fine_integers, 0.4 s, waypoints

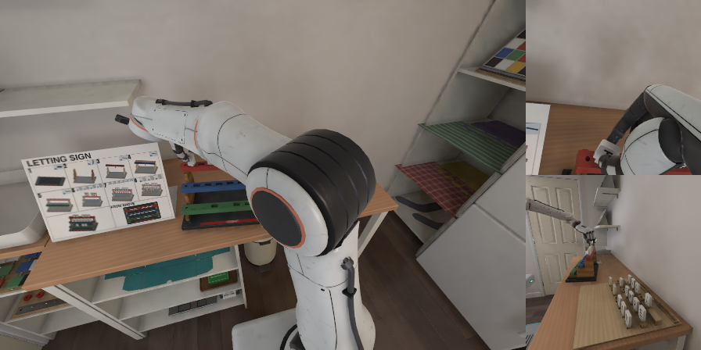R 680 256 237, 22 12 -97, 86 -50 14, 6, tips 22 47 177, 22 86 178, 9 62 105, -14 57 94, -30 55 85. Base. Camera 23 138 677, 73 -18 -66, -23 -97 0
67971,25624,23654,26817,15663,3918,558,2154,4683,17694,2202,8574,17817,914,6168,10508,-1378,5726,9395,-3001,5546,8479,0,0,0

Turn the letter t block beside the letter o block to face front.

67985,25621,23665,26822,15659,3914,15,2161,5474,17698,2292,7954,17824,905,6168,10535,-1394,5695,9332,-2975,5508,8488,10,-6,1
